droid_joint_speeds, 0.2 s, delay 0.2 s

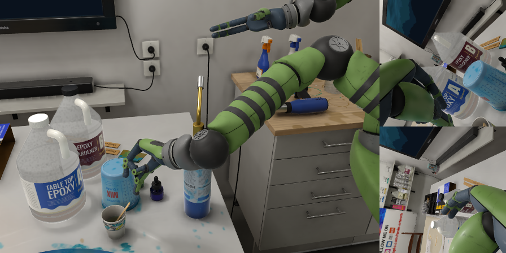R joints -24 -3 5 130 52 -28 50, 587 -55 503, 69 73 1, 66 -62 -43, 118, tips 15 -28 141, 23 110 144, 6 110 144. L joints -45 76 -86 97 -46 -65 51, 810 200 188, 55 6 -83, -63 68 -38, 18, tips 17 -17 147, 15 -67 144, 6 -33 81. Torso joints 533. Camera 609 837 722, 8 -86 -50, -100 -10 0

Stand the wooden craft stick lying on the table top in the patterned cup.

[0.00, 0.00, 0.00, 0.00, -0.01, 0.00, 0.01, 0.00, 0.000, 0.000, 0.000, 0.000, 0.000, 0.000, 0.000, 0.000, 0.000, 0.00, -0.02, -0.03, 0.00, -0.03, -0.02, 0.02, 0.84, 0.000, 0.000, 0.000, 0.000, 0.000, 0.000, 0.000, 0.000, 0.000, 0.003]
